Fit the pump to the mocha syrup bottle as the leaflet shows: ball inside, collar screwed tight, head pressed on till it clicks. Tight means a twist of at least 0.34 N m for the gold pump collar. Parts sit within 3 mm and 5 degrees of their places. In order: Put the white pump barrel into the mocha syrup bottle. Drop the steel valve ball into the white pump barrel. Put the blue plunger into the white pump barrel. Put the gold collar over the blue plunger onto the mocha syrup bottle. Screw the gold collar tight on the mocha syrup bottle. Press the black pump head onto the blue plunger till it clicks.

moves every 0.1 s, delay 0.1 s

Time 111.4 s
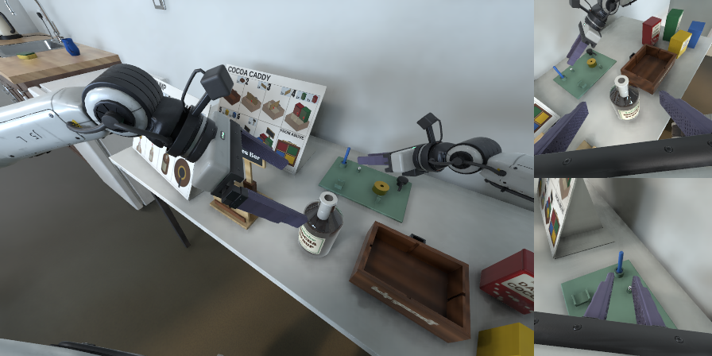C544 R582601377472563572594502534032e625543257 L513566312575566510513500401128e391539295

R506519512498504498500
R501512505
R499506501
hold
hold
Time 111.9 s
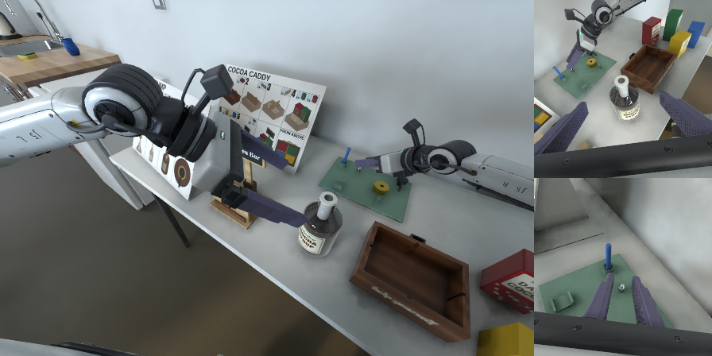C544 R584608382478566572596500530032e620546263 L513566312575566510513500401128e391539295

R500500500
hold
R500502501
R500504502
R499507502
R499509502
R500510503
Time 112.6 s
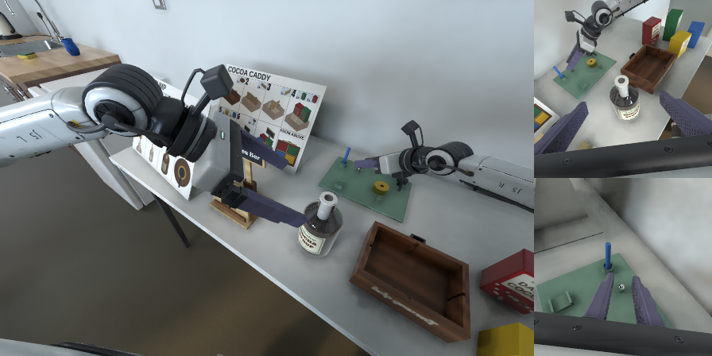C544 R584610382477566572595500530032e619547264 L513566312575566510513500401128e391539295

R500508503
R499505502
R500503501
hold
hold
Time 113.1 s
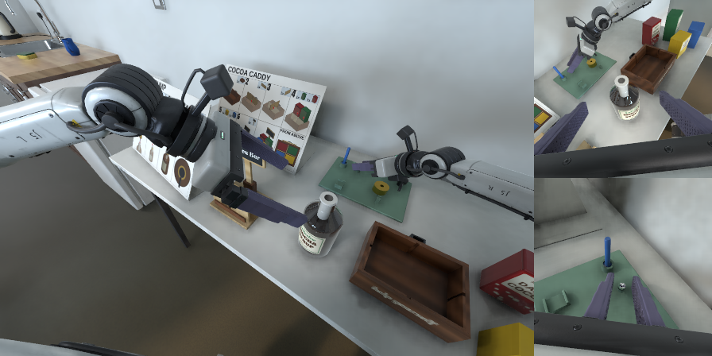C544 R583613383477566572595500530032e618549265 L513566312575566510513500401128e391539295

R500500500500500499468
hold
R499500500
hold
hold
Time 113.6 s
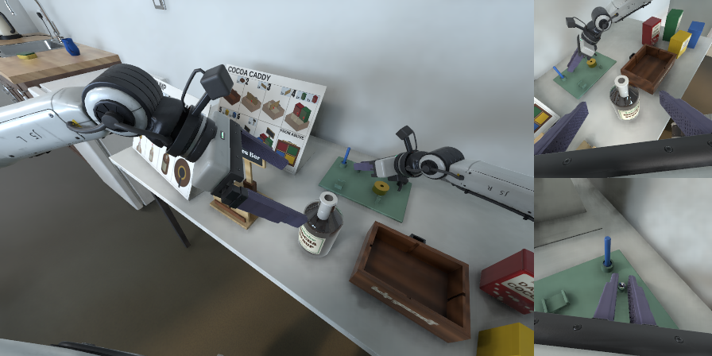C544 R583613383478566572595499530012e618549265 L513566312575566510513500401128e391539295

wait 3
R500497500
R500493500
R499487498
R497482495
R491477488499499500500
